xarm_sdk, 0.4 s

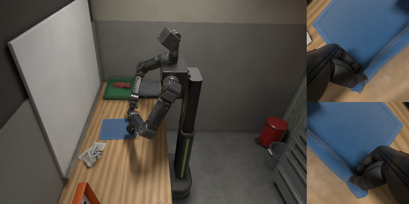R 347 -131 45, -43 2 -90, 89 17 -42, 0, tips 14 31 104, 18 41 105, 3 40 105, -11 38 102, -23 39 92. L 336 46 45, -42 -6 -91, -91 7 42, 0, tips 15 -30 105, 18 -44 106, 3 -41 105, -11 -39 102, -23 -40 91. Base. Camera 214 1279 1254, -2 -81 -59, -100 1 2
right.set_servo_cartesian([346.8, -130.5, 45.3, -155.0, -5.0, 98.5])
right.set_gripper_position(0)
right.move_thumb(13.6, 30.8, 104.4)
right.move_index(18.0, 41.4, 105.3)
right.move_middle(2.5, 40.0, 105.2)
right.move_ring(-11.0, 38.2, 101.7)
right.move_little(-23.4, 39.4, 91.7)
left.set_servo_cartesian([336.2, 46.0, 45.4, 155.3, -4.8, -91.9])
left.set_gripper_position(0)
left.move_thumb(15.2, -30.3, 104.7)
left.move_index(18.0, -44.4, 106.2)
left.move_middle(3.3, -40.6, 105.3)
left.move_ring(-10.8, -38.6, 102.4)
left.move_little(-23.3, -39.7, 91.3)
base.move(0.0, 0.0, 0.0)

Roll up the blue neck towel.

right.set_servo_cartesian([366.8, -130.2, 44.3, -141.9, -6.1, 97.2])
right.move_thumb(18.8, 69.7, 79.6)
right.move_index(15.0, 18.8, 92.1)
right.move_middle(4.9, 28.6, 98.5)
right.move_ring(-11.0, 38.1, 101.7)
right.move_little(-23.4, 39.3, 91.7)
left.set_servo_cartesian([356.5, 47.2, 44.4, 142.2, -6.0, -90.7])
left.move_thumb(18.9, -70.1, 80.3)
left.move_index(15.0, -18.2, 92.1)
left.move_middle(4.9, -29.3, 98.8)
left.move_ring(-10.7, -38.4, 102.3)
left.move_little(-23.6, -40.5, 91.3)
